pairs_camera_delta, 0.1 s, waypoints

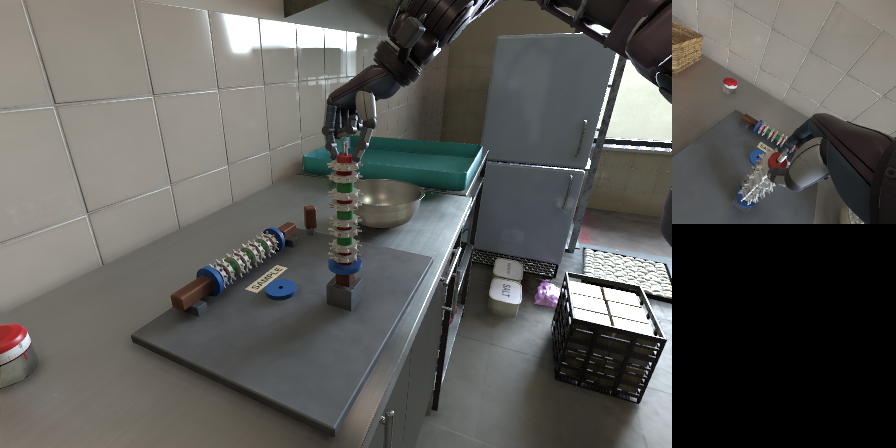R 13 -98 511, -10 98 19, -89 -17 42, 11, tips 13 23 105, 13 55 105, 6 38 54, -8 35 49, -18 34 44. Base. Camera 372, -1 -92 -40

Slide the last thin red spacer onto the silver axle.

position x=+1 y=-7 z=-1 rotation rx=+0.1 ry=-0.4 rz=-0.1 grip=+3 thumb thumb_x=+0 thumb_y=-3 thumb_z=+0 index index_x=+0 index_y=+3 index_z=+0 middle middle_x=+0 middle_y=+0 middle_z=+0 ring ring_x=+0 ring_y=+0 ring_z=+0 little little_x=+1 little_y=+1 little_z=-1 | base forward=+0 left=+0 turn_left=+0.0
